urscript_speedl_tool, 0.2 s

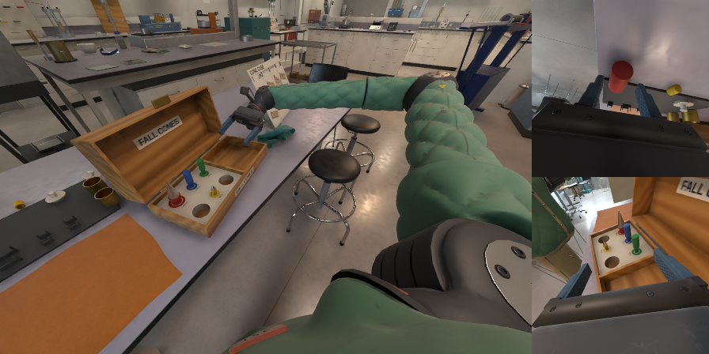R -111 321 553, -54 36 -76, -81 0 58, 110. L -877 420 267, 47 82 -33, 57 0 82, 57. Base. Head -29 43. Camera 464, 0 68 73, 100 -1 0

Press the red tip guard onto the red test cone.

speedl(in_tool([0.000, 0.000, 0.000, 0.00, 0.00, 0.00]), a=5) # right
rq_move(0) # right
speedl(in_tool([0.010, -0.002, 0.062, 0.00, -0.02, 0.01]), a=5) # left
rq_move(135) # left
set_base([0.000, 0.000, 0.00])
set_head([0.00, 0.00])
